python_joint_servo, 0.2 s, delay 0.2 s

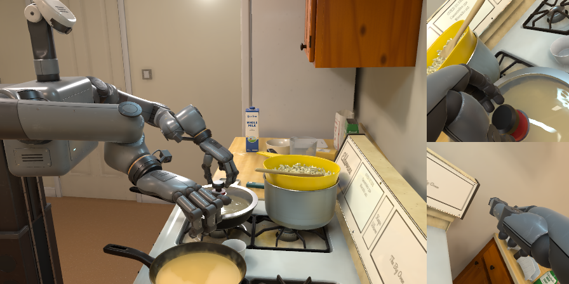R joints 110 121 -115 127 -143 62 -96, 504 -467 1165, 31 -26 -91, 71 -58 41, 0, tips 66 95 79, 27 81 104, 6 85 110, -16 79 105. L joints 45 52 -57 125 36 -73 56, 527 45 1057, 0 0 -100, -92 39 0, 44, tips 17 -16 124, 26 -78 124, 6 -77 124, -13 -40 67. Torso joints 771. Base. Camera 568 -1065 1507, -5 96 -28, 100 4 -3
right.servo_j([1.918, 2.106, -2.009, 2.211, -2.498, 1.075, -1.674])
right.gripper.move(0.000)
right.move_thumb(0.066, 0.095, 0.079)
right.move_index(0.027, 0.081, 0.104)
right.move_middle(0.006, 0.085, 0.110)
right.move_ring(-0.016, 0.079, 0.105)
left.servo_j([0.785, 0.901, -1.000, 2.184, 0.624, -1.279, 0.974])
left.gripper.move(0.044)
left.move_thumb(0.017, -0.016, 0.124)
left.move_index(0.026, -0.078, 0.124)
left.move_middle(0.006, -0.077, 0.124)
left.move_ring(-0.013, -0.040, 0.067)
torso.move(0.771)
base.move(0.000, 0.000, 0.000)

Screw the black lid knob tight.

right.servo_j([1.920, 2.107, -2.007, 2.214, -2.497, 1.079, -1.676])
left.servo_j([0.814, 0.759, -1.060, 2.152, 0.439, -1.618, 1.415])
left.move_thumb(0.016, -0.016, 0.124)
